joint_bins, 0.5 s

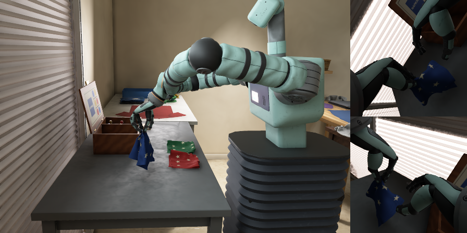R joints 63 58 -57 109 66 -51 84, 550 -81 172, 0 52 -86, 98 16 10, 48, tips 13 9 104, 18 70 105, 4 70 105. L joints 109 37 -99 97 82 -72 104, 551 3 179, 0 8 -100, -98 20 2, 0, tips 14 -30 105, 19 -42 105, 4 -44 105. Torso joints 217. Base. Camera 520 1014 478, -9 -97 -24, -100 8 3

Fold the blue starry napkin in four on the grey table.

105 136 141 124 133 182 104 152 128 128 128 128 128 128 128 128 128 147 106 115 110 161 100 118 0 128 128 128 128 128 128 128 128 128 128 128 128 128
